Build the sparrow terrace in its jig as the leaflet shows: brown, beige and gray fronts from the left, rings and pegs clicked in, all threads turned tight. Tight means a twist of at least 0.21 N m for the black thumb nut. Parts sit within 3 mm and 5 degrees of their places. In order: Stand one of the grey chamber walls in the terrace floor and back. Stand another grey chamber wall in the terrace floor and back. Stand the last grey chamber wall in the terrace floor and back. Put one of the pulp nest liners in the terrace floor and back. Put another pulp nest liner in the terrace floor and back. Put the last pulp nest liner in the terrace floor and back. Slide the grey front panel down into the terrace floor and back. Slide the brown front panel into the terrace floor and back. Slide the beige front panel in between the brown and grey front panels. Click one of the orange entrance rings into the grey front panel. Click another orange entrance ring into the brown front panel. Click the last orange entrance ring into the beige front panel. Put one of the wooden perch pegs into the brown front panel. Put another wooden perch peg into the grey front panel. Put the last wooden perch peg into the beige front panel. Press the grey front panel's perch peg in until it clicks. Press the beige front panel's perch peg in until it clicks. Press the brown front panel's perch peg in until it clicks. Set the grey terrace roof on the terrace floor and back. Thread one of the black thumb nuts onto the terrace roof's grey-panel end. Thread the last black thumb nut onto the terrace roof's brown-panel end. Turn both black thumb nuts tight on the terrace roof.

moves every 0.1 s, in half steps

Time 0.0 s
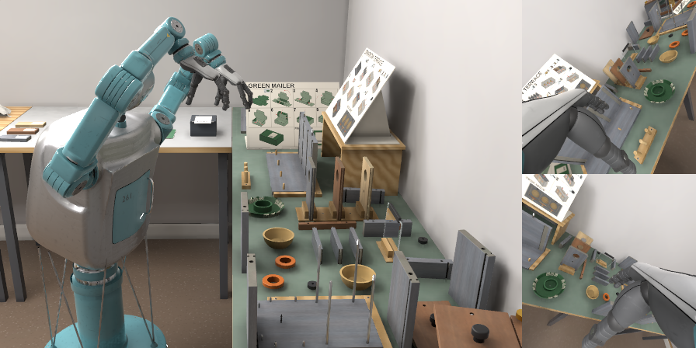C521 R463602652500600500594500467096t515488623i521606624m504606625e413580597 L477624738500600500406500534096t515512623i521394624m504394625e422622792

hold
R500496500 L500496500
R497488500e507498501 L499488501e496488501
R496478501e513492501 L496478501e494478503
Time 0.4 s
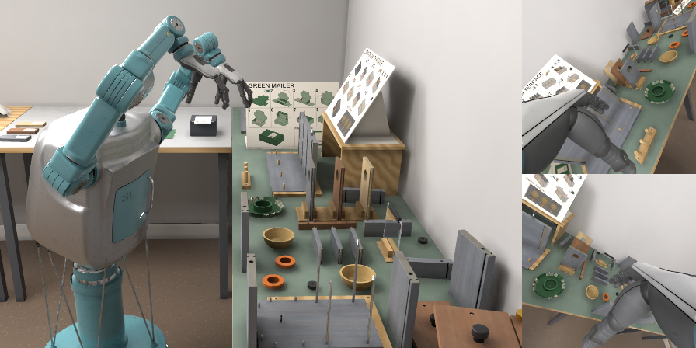C521 R462600652500600500594500467096t515488623i521606624m504606625e414580598 L477622738500600500406500534096t515512623i521394624m504394625e422621792

R496468501e510482504 L496468501e492464503
R497460503499500499500e506476506 L497460500499500499500e489452503
R499450501e503470508 L500450500e484442501
R499442501e500466511 L500442500e482432499
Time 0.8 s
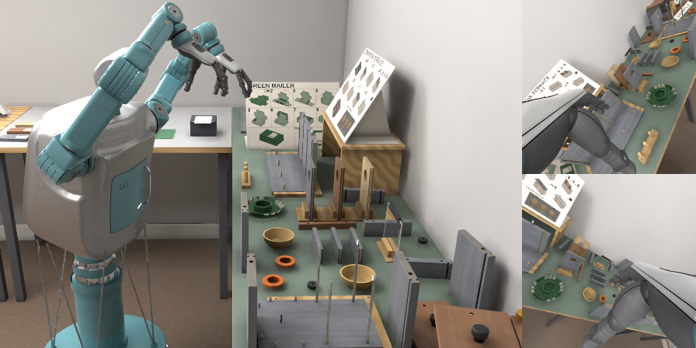C521 R462590653500600500594500467096t515488623i521606624m504606625e415575599 L476612738501600499406501534096t515512623i521394624m504394625e419611793

R499446499e497466511 L499446501e483434500
R500454500e496466507 L500454500e487444501
R501458501e497466506 L500458500e490448501
R501458501e496464504 L500456500e490446501
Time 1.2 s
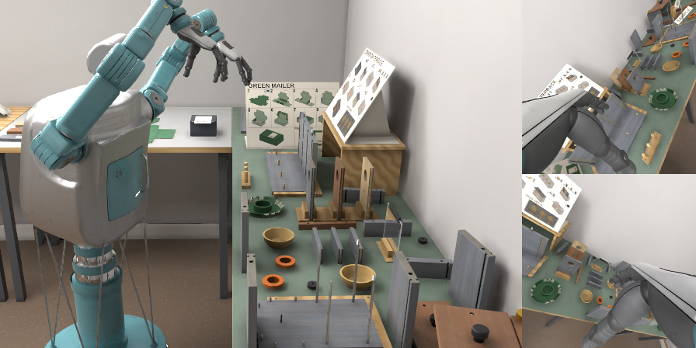C521 R462580653500600500594500467096t515488623i521606624m504606625e414568601 L476602738500600500406501534096t515512623i521394624m504394625e416598793

R500456500e496464504 L500456500e490446501
R499456499e496464504 L500456500e490446501
R501456499e496464504 L501456499e489444500
R503454500e496464507 L501454499e490444499
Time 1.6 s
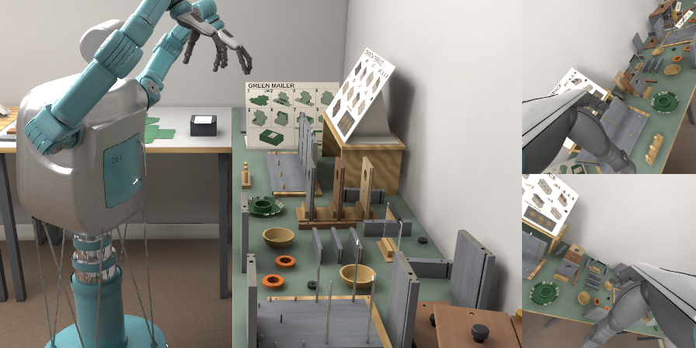C521 R462571653500600500594500467096t515488623i521606624m504606625e414560602 L476593738501600500406501534096t515512623i521394624m504394625e414586793

R500454500e496464507 L500454500e492446500
R500456500e497464506 L500456500e492448500
R500458500e497464506 L500458500e492448500
R503458500e497466506 L501456501e493446499
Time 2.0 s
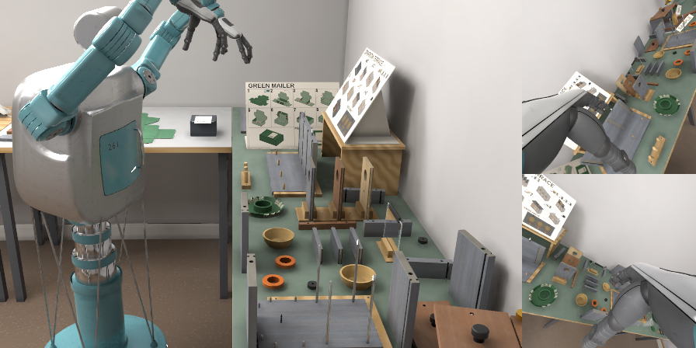C521 R462562653500600500594500467096t515488623i521606624m504606625e413552604 L476584738501600500406501534096t515512623i521394624m504394625e412574793

R503458500e497466506 L503458500e494448500
R501456499e499464507 L501456499e494448500
R501456499e497464506 L501456499e496448499
R501456499e497464506 L501456499e496448499
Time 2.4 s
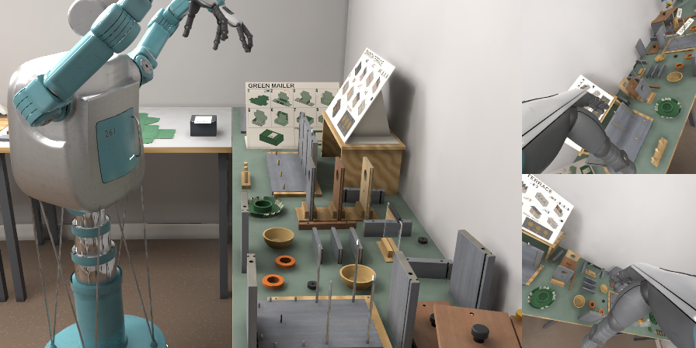C521 R462552653500600500594500467096t515488623i521606624m504606625e412545606 L476574738501600500406501534096t515512623i521394624m504394625e410563793

R503460500e496464504 L501460499500500500500e496450499
R503466500501500501500e499466501 L501466501e497456500
R503476500e500470497 L501474501e500464503
R501486499e500482497 L501486499e501478501
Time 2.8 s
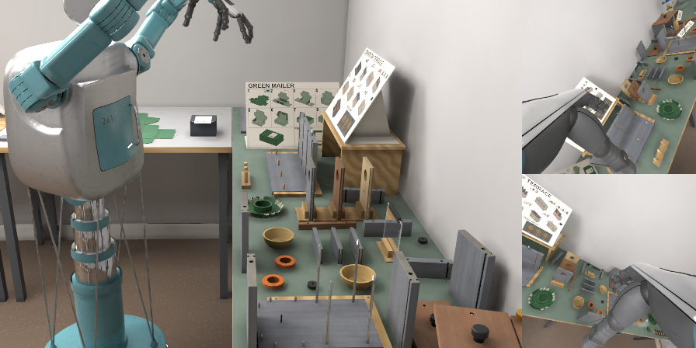C521 R463546653500600500594500467096t515488623i521606624m504606625e412537606 L476567738500600500406500534096t515512623i521394624m504394625e410554793

R501494499 L501496499501500501500e503492500
hold
L501498501500500500500
R499498501 L500498500
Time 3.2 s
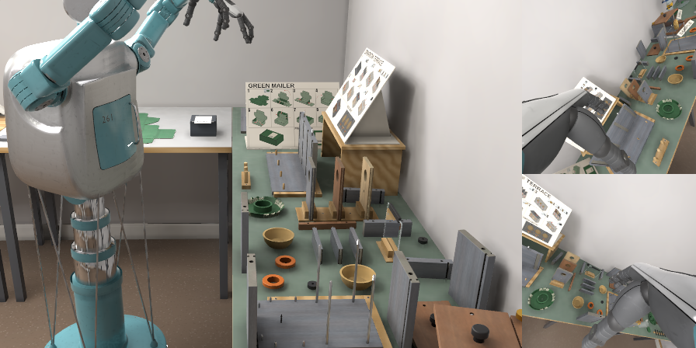C521 R463546652500600500594501467096t515488623i521606624m504606625e412537606 L477567738500600500406500534096t515512623i521394624m504394625e410553793

hold
hold
L501500501
L503504506500498500500
L508514511497494500500
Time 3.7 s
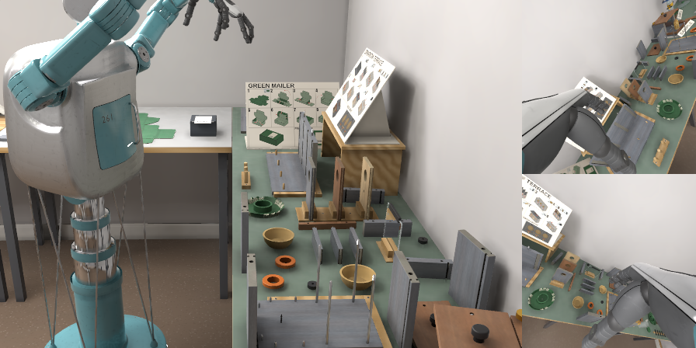C521 R463545652500600500594500467096t515488623i521606624m504606625e412537606 L477568738500600500406500533096t515512623i521394624m504394625e410553793

L514526517496492501500e501522510
L518536521494490503500e503528511
L523544523493488504500e507536513
L527556521493488504500e510544513
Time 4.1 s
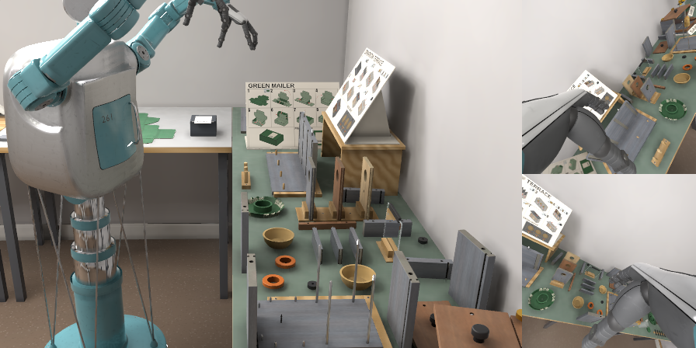C521 R463545652500600500594500467096t515488623i521606624m504606625e412537606 L481575742498600496404499526096t515512623i521394624m504394625e411559796

L530566516493488504500e514550511
L531572506492488506500e523556509
L531576494493490504500e530558504
L531582483496494504500e534556500
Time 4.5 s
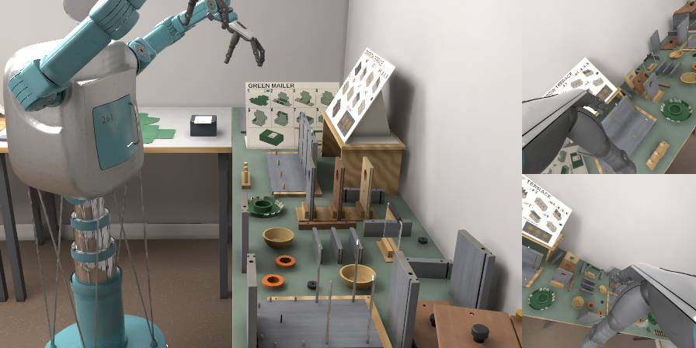C521 R463545652500600500594500467096t515488623i521606624m504606625e412537606 L486588744495599490402497519096t515512623i521394624m504394625e416571797

L531582469497498506500e542554494
L528580455e548548489
L526574443501504501500e550544482
Re500500500 L523566435503506500500e551538477
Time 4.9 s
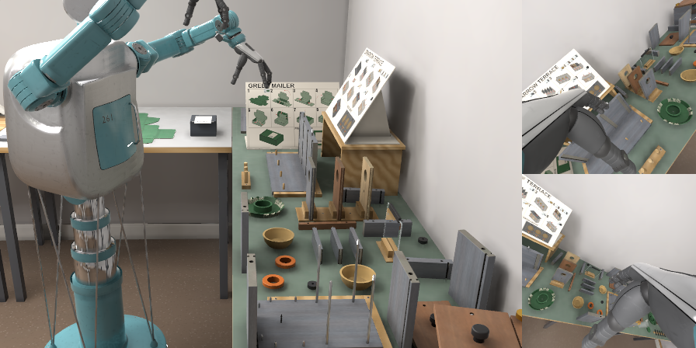C521 R463545652500600500594500467096t515488623i521606624m504606625e412537606 L493606735492599488402494519096t515512623i521394624m504394625e425581795

L517558432504508499500e552528476
L514550429506510494500e551520472
L510546431508512494500e547514473
L506536435507512493500e541508473
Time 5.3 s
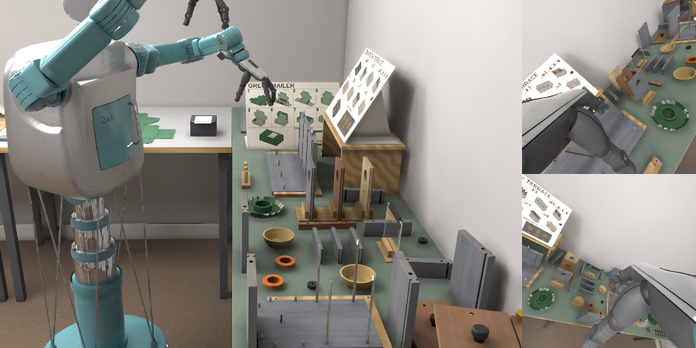C521 R463545652500600500594500467096t515488623i521606624m504606625e412537606 L496618720494600493403496525096t515512623i521394624m504394625e436586789

L503528443507510493500e538504470
L500522452507510493500e530500479
L500518463506508494500e523496483
L501512473504506496500e518498484
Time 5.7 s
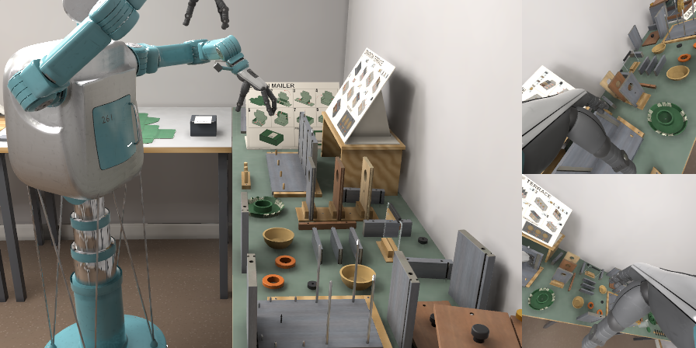C521 R463546652500600500594500467096t515488623i521606624m504606625e412537606 L497623710499600499405499532096t515512623i521394624m504394625e443586784

L500506483503504497500e513498487
L497504492e506500494
Le500498500
L500500500
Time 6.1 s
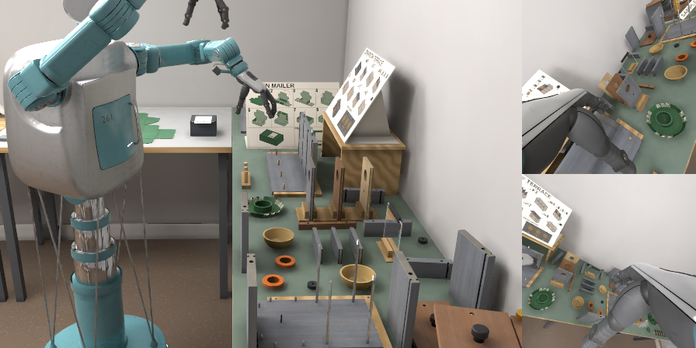C521 R463545652500600500594500467096t515488623i521606624m504606625e412537606 L497624708500600500406500534096t515512623i521394624m504394625e444586783

hold
hold
R496518479e494502466 Lt500498501i500502501m500503500
R492538455e487502431 L501500496t500492501i500508501m500508500
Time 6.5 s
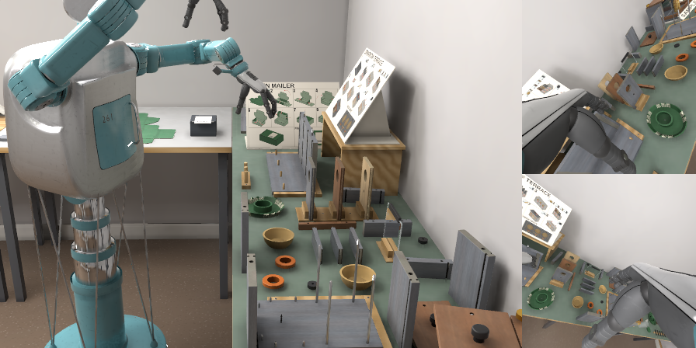C521 R462547651500600500594500467096t515488623i521606624m504606625e412537603 L497624708500600500406500534096t515512623i521395624m504394625e444586783

R487556431e478504404 L503504475500494500500t500489501i500511501m500512500
R485566419500500500500e465504394 L504512448500488500500t500488500i500513500m500512500
R483574412e452504395 L507520425500482500500t500488500i500511500m500512500
R483574412e451512402 L510524408501478499500t500488500i500511500m500512500
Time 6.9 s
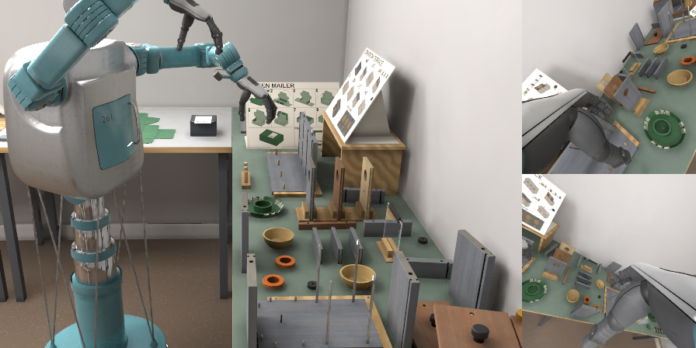C521 R459562633500600500594500467096t515488623i521606624m504606625e405538582 L498626696500600500403500524070t515496624i521411625m504411625e452588775

R483574415e459528411 L510524400501478499500t500486500i500512500m500512500
R483572415 L509524398500478500500t500487500i500511500m500512500
R483572415 L510524400500476500500t500489500i500511500m500512500
R483572415 L510524400500476500500t500497500i500503500m500502500
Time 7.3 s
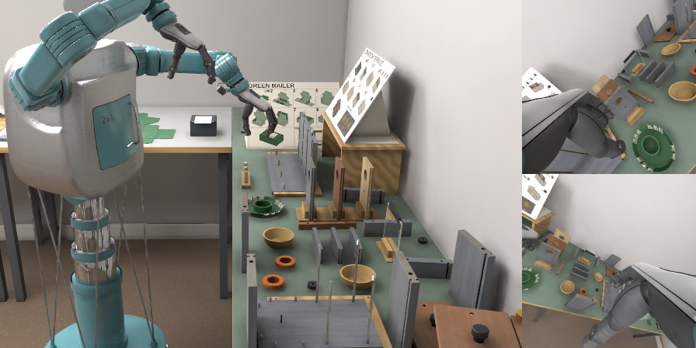C521 R455578615500600500594500467096t515488623i521606624m504606625e396546564 L500632675500600500400500507041t515481624i521425626m504425625e465591752

R483572415 L510524400501476499500t501483497i500512498m500506499
R483572415 L509524398500478497500t500499500i500503500m500503500e519510383
R483574415 L509526398499478499500t500495499i500505499m500504499e509506381
R483574415 L510524400499478499500t499505501i500497501m500501500
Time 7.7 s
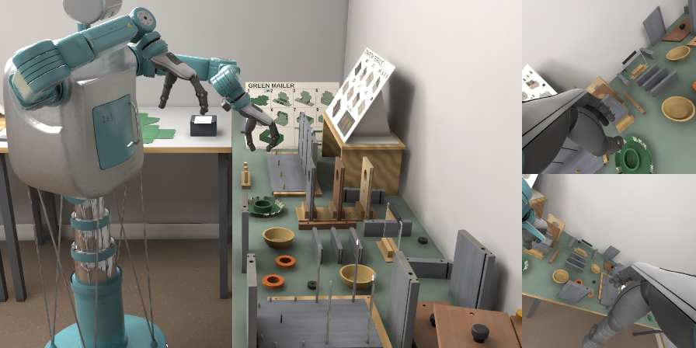C521 R452593597500600500594500467096t515488623i521606624m504606625e386558549 L502637653500600500400500490031t515475624i521431625m504429625e469594727

R483572415 L510524402500476500500
R483572415 L509522407500478500500
R483572415 L506518424499484499500
R483572415 L504514445499488499500
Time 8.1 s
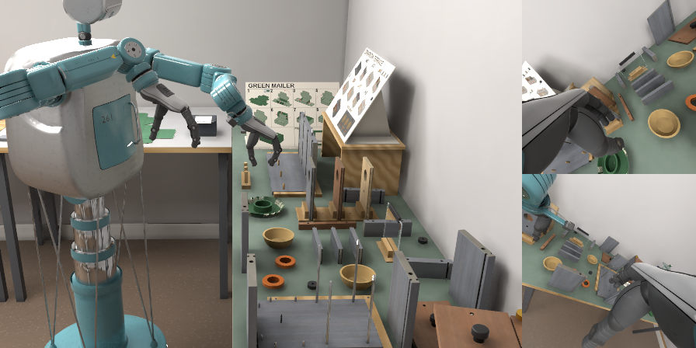C521 R448608579500600500594500467096t515488623i521606624m504606625e372571541 L504641635499600500403499476035t515478624i521428626m504428625e465595703

R483572418 L503508472
R483570421
R487556434
R490540450
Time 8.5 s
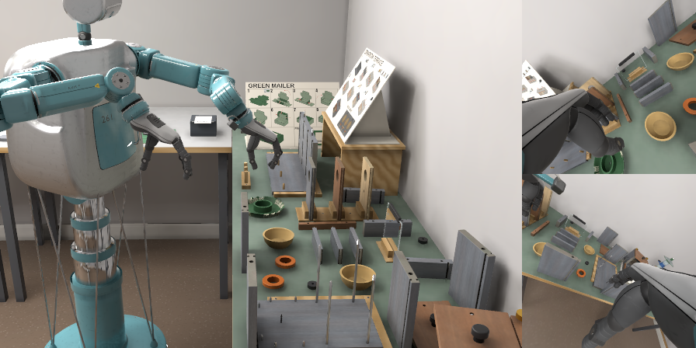C521 R445621565500600500594500467096t515488623i521606624m504606625e358579537 L504642633500600500403500474035t515478624i521428626m504428625e464596699

R494522475
hold
R500500500
hold
hold
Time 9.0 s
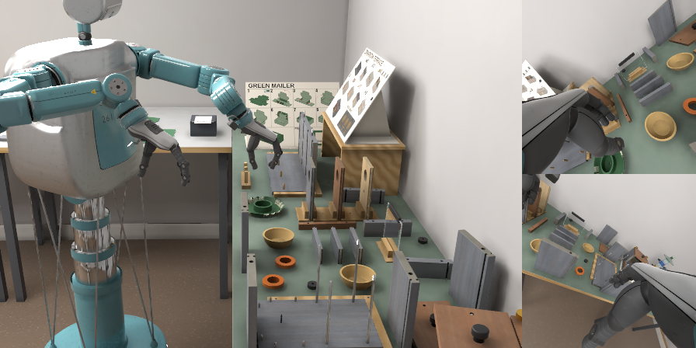C521 R445623562500600500594500467096t515488623i521606624m504606625e355581537 L504642633500600500403500475035t515478624i521428626m504428625e464596699

B500499495
B501495481
B503491463
R499502496 L499500496501500499500 B504487449
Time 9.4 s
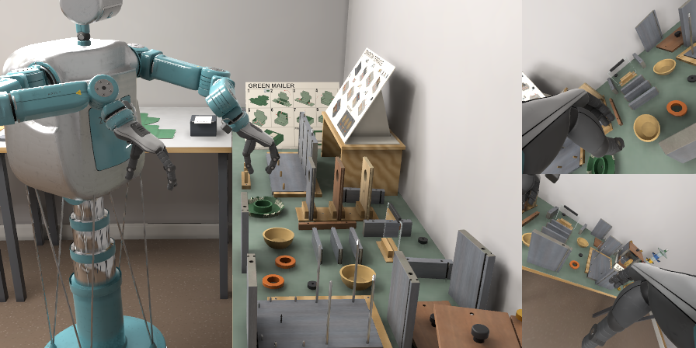C521 R436623553500600500591500459096t515488623i521606624m504606625e348580536 L500642620500600500402500482035t515478624i521428626m504428625e465596691

L499500496 B504486444
B503487449
B502490461
B501495479
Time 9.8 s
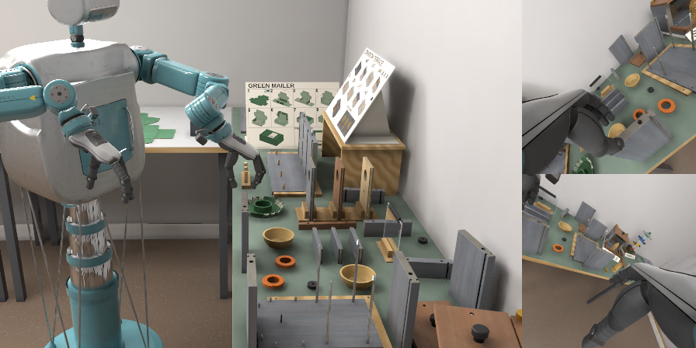C521 R417623538500600500585500447096t515488623i521606624m504606625e326581534 L490642595500600501400500496035t515478624i521428626m504428625e465596669

hold
hold
hold
hold
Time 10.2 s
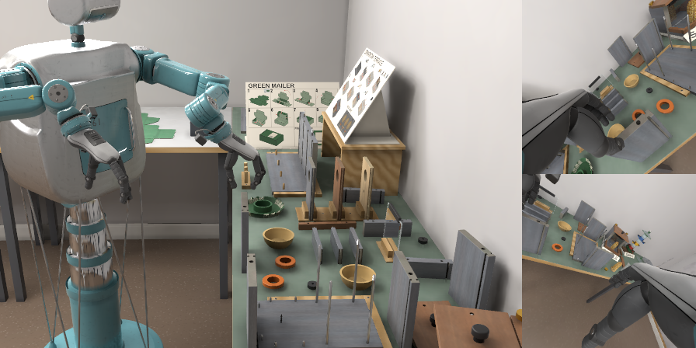C521 R417623539500600500585500447096t515488623i521606624m504606625e325580534 L491642596500600500400500496035t515478624i521428626m504428625e465596668

hold
hold
hold
L503528497
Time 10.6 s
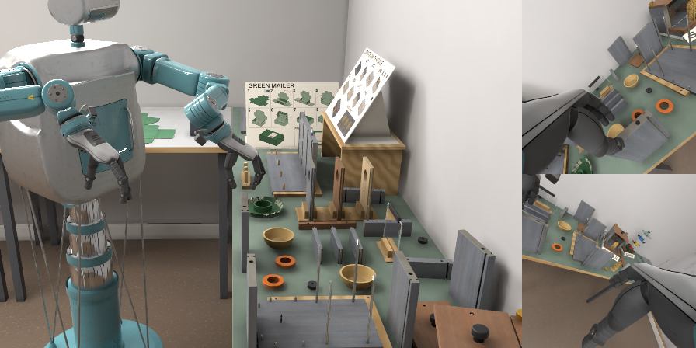C521 R417623539500600500585500447096t515488623i521606624m504606625e325580534 L491642595500600500400500496035t515478624i521428626m504428625e465596668

L506558497
L504578499499498501500
L503582500
L501570499
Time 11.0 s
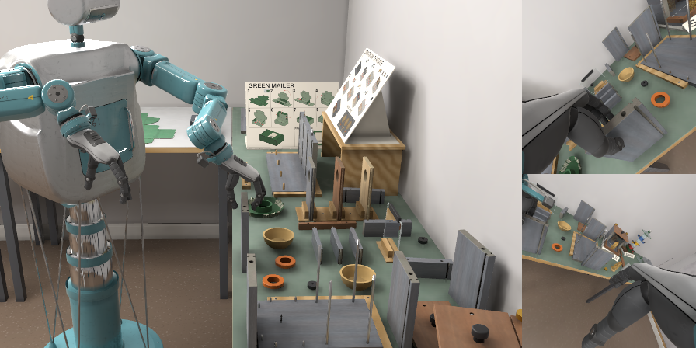C521 R417623539500600500585500447096t515488623i521606624m504606625e325580534 L491656595499600500400499495035t515478624i521428626m504428625e463603667

L500550500
L500526500
hold
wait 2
Lt500495500i500506500m500504500
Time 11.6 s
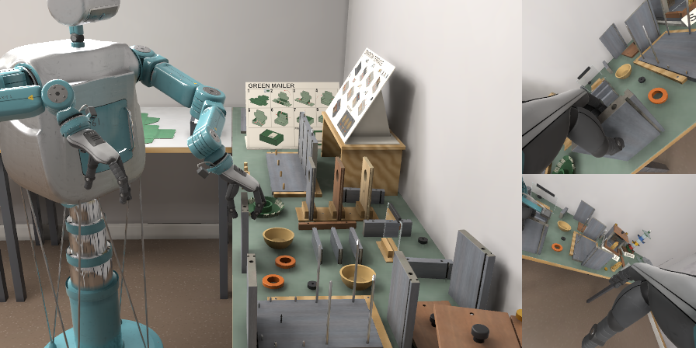C521 R417623539500600500585500447096t515488623i521606624m504606625e325580534 L491663595500600500400500495035t515478624i521428626m504428625e462607667

hold
Li500506499m500504500
Lt500496500i500506499m500504500
Lt500496500i500505500m500504500
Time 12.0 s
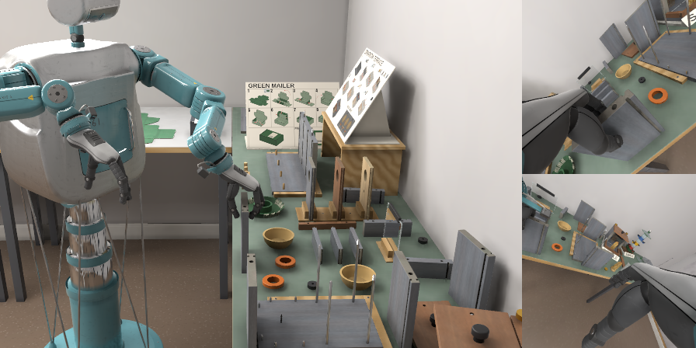C521 R417623539500600500585500447096t515488623i521606624m504606625e325580534 L491663595500600500400500495024t515473624i521435625m504433625e462607667

Lm500504500
Lt500496500i500504500m500504500
Lt500496500i500505500m500504500
Lt500501500i500501500m500504500
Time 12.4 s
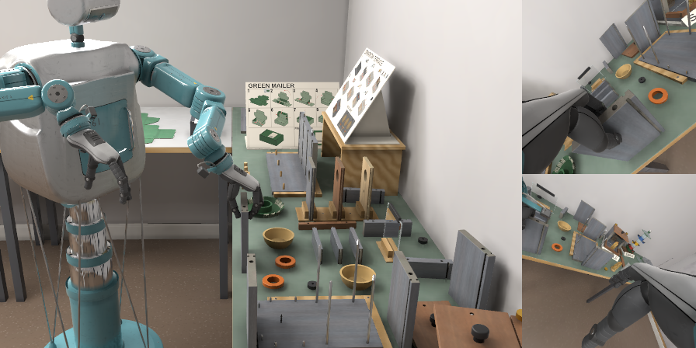C521 R417623539500600500585500447096t515488623i521606624m504606625e325580534 L492663595500600500400500495016t515470624i521439626m504438625e462607667

Lm500504500
Lt500498499i500503499m500499500
Lt501489497i500507498m500500499
Lt501483495i499511496m500502498
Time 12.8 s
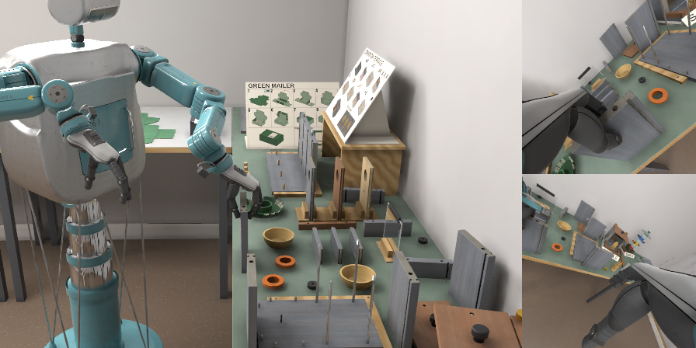C521 R417623539500600500585500447096t515488623i521606624m504606625e325580534 L492663595500600500400500495015t515470624i521440625m504439625e462607667

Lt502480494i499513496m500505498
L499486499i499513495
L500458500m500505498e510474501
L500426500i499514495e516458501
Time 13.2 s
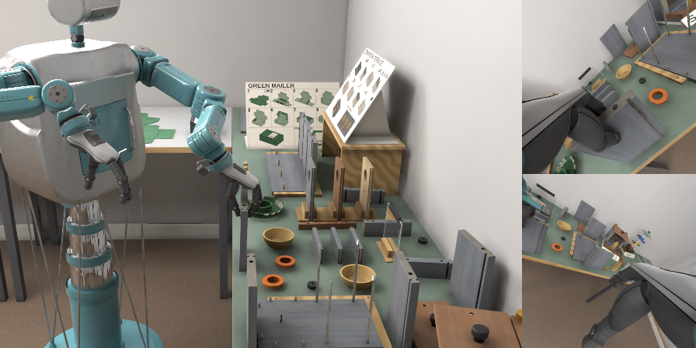C521 R417624539500600500585500447096t515488623i521606624m504606625e325580534 L491660595499600500400499495013t515468624i521440626m504439625e463605667

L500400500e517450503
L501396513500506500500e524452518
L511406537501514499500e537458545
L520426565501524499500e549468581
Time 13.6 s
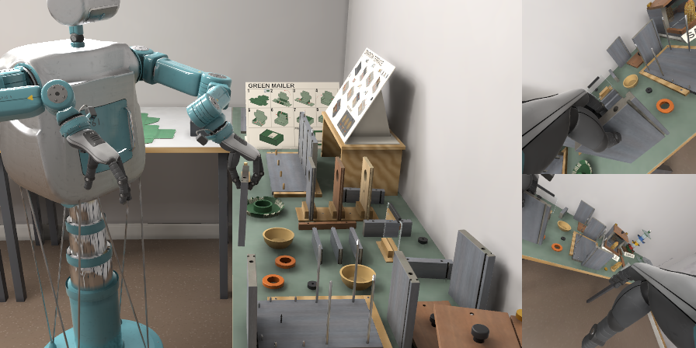C521 R417623538500600500585500447096t515488623i521606624m504606625e325580534 L492640598500600500400500500013t515468624i521441626m504440625e468595672

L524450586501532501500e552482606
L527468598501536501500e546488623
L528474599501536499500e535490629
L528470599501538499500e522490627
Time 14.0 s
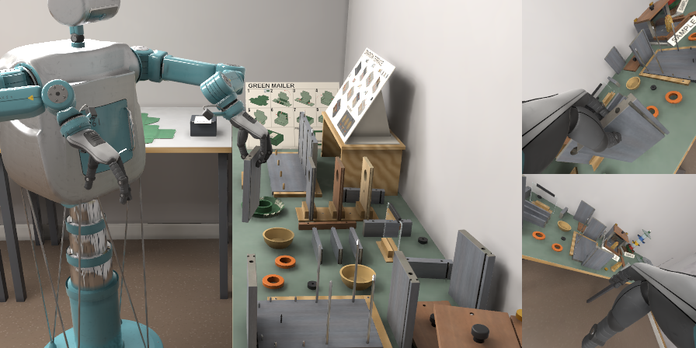C521 R417624539500600500585500447096t515488623i521606624m504606625e325581534 L498632617501600500403501524013t515468624i521441626m504440625e478592696

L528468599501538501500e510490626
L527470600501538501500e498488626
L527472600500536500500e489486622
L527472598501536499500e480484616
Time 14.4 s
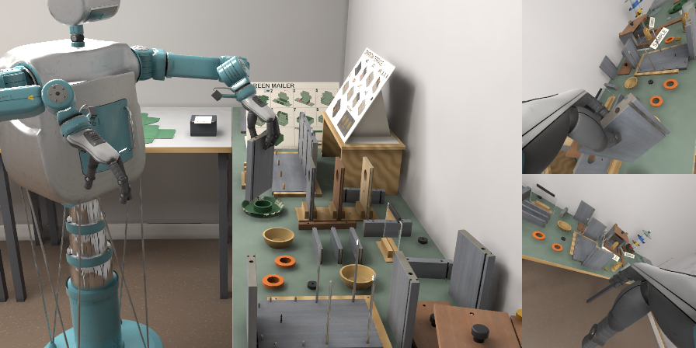C521 R417623539500600500585500447096t515488623i521606624m504606625e325580534 L504626638502600501413501550013t515468624i521441626m504440625e478590723

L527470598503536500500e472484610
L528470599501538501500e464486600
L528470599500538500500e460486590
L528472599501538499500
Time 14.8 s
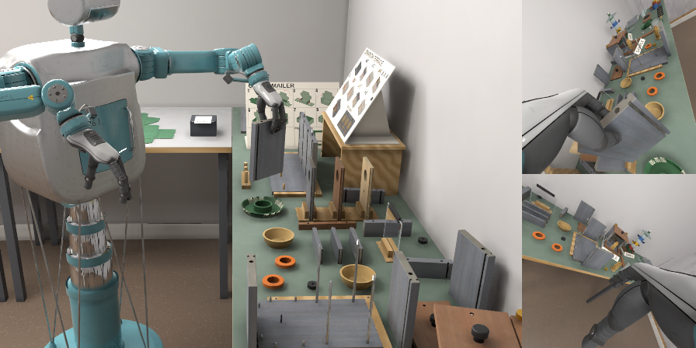C521 R417623539500600500585500447096t515488623i521606624m504606625e325580534 L509622657502600501428501569013t515468624i521441626m504440625e471587745

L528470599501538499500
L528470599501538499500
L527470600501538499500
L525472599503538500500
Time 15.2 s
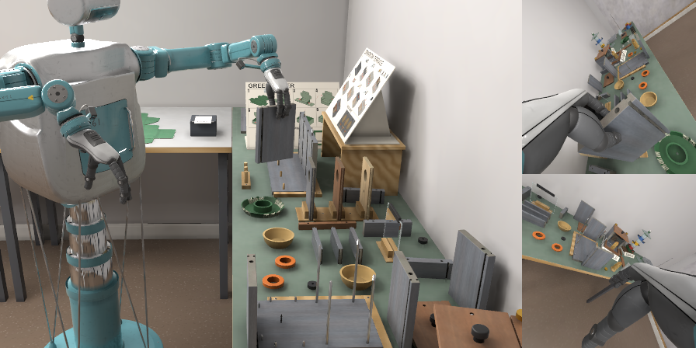C521 R417623539500600500585500447096t515488623i521606624m504606625e325581534 L515616678504600500449501586013t515468624i521441626m504440625e462585758

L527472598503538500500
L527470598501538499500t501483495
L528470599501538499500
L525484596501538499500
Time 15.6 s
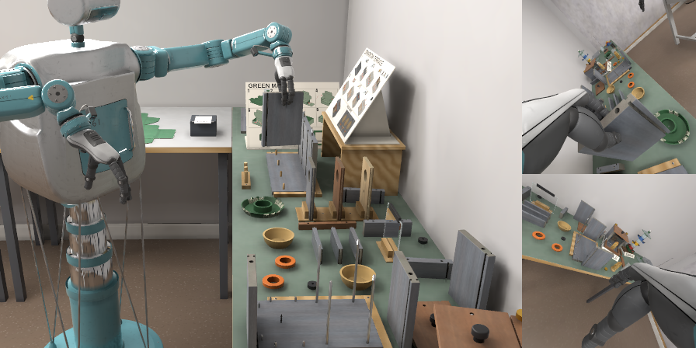C521 R417623539500600500585500447096t515488623i521606624m504606625e325580534 L521610701504600500477501597013t515468624i521441626m504440625e460584761

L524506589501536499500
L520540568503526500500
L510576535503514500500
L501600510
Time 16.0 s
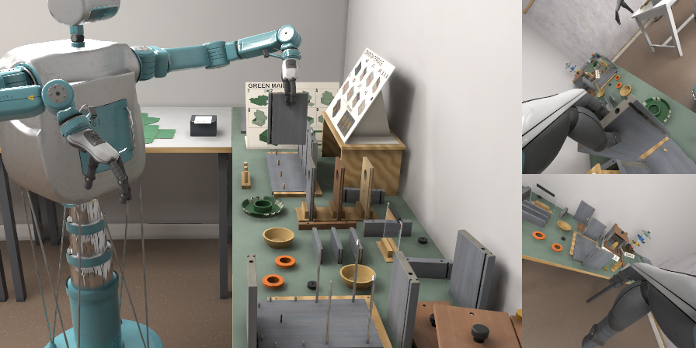C521 R417623539500600500585500447096t515488623i521606624m504606625e325580534 L525615715504600499495501600013t515468624i521441626m504440625e460586760

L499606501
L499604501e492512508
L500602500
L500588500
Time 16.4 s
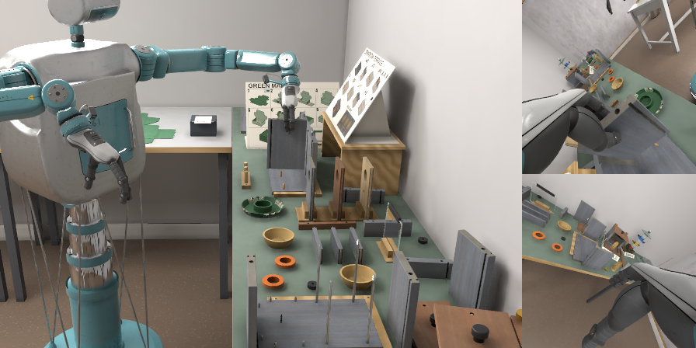C521 R417623539500600500585500447096t515488623i521606624m504606625e325580534 L526640716505600500496500600013t514468624i521441626m504440625e459589761

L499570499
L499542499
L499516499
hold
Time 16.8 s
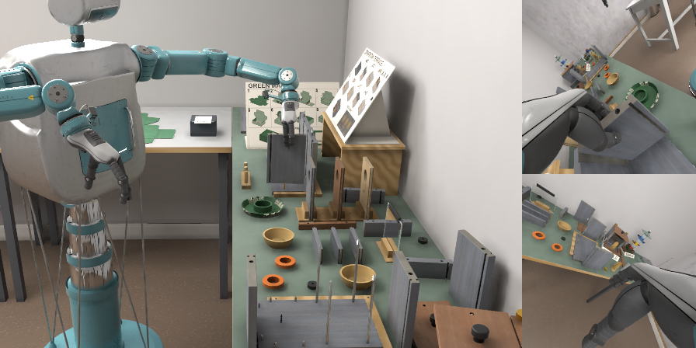C521 R417623539500600500585500447096t515488623i521606624m504606625e325580534 L525651716504600500496500600013t515469624i521441626m504440625e459592761

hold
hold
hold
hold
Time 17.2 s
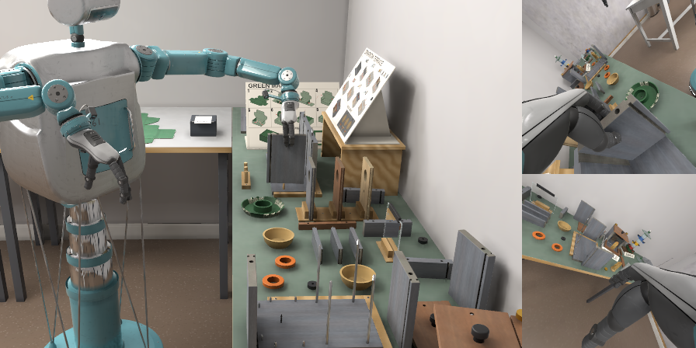C521 R417623539500600500585500447096t515488623i521606624m504606625e325580534 L525651716505600500496500600013t514469624i521441626m504440625e459592761

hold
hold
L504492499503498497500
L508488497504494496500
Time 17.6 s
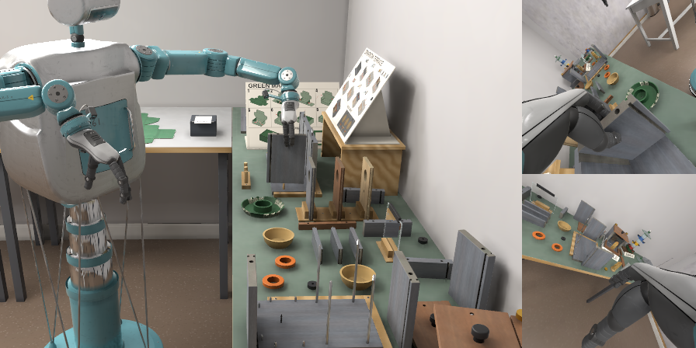C521 R417623539500600500585500447096t515488623i521606624m504606625e325580534 L526651716505600501496499600013t515469624i521441626m504440625e459592761

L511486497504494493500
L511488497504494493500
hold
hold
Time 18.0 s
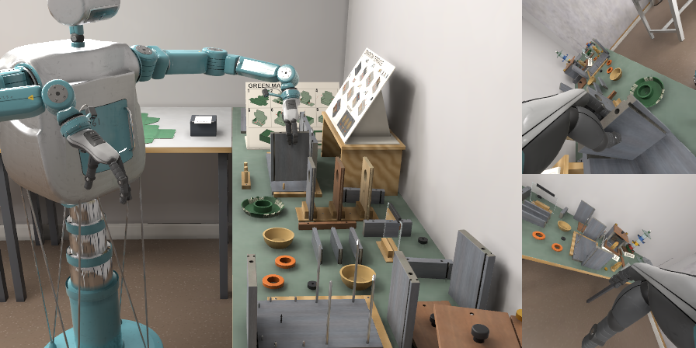C521 R417623539500600500585500447096t515488623i521606624m504606625e325580534 L528649715509600504492497600013t514469624i521441626m504440625e459591761

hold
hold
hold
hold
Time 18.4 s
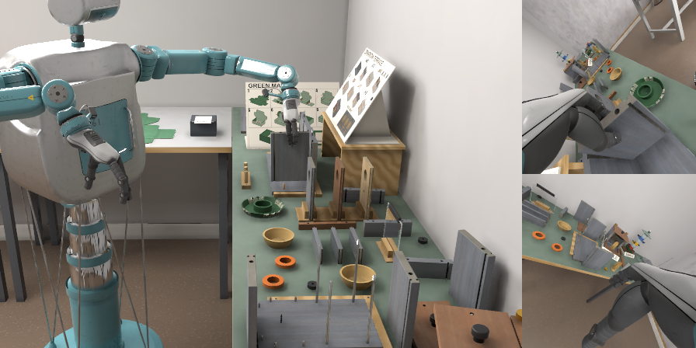C521 R417623539500600500585500447096t515488623i521606624m504606625e325580534 L528649715509600504492497600013t515469624i521441626m504440625e459591761

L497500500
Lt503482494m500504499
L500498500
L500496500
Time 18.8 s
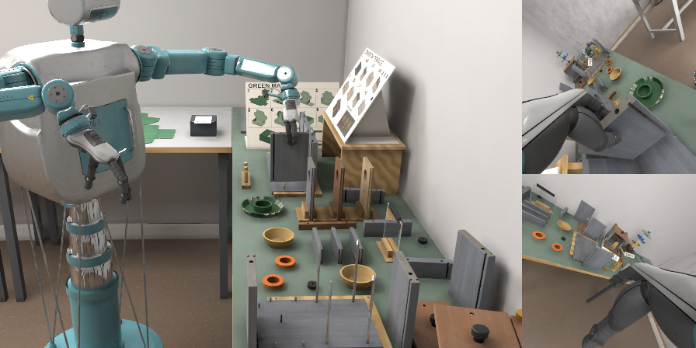C521 R417623539500600500585500447096t515488623i521606624m504606625e325580534 L528649715509600504492497600013t515468624i521441626m504440625e459591761

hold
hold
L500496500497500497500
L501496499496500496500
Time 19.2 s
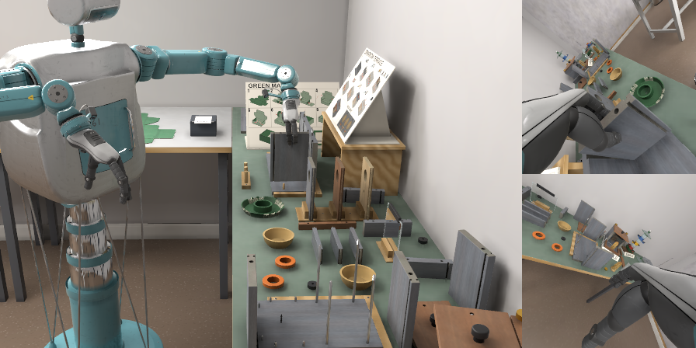C521 R417623539500600500585500447096t515488623i521606624m504606625e325580534 L528649715509600503492497600013t515468624i521441626m504440625e459591761

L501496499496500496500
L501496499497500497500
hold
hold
